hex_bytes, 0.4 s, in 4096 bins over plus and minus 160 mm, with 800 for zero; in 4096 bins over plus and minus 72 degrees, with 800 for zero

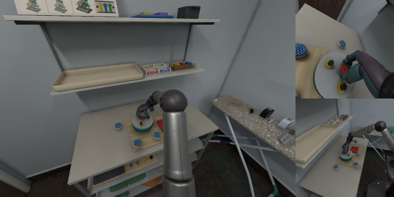R -44 625 631, 1 100 0, -99 1 14, 19, tips 16 29 125, 23 62 125, 5 64 125, -10 43 56, -22 42 51. Base. Camera 741, 0 57 82, 100 0 0

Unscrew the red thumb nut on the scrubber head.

7F77F77FF7FA7FD45AF117F96C58788148A383A80189383E800800800800800800800800800
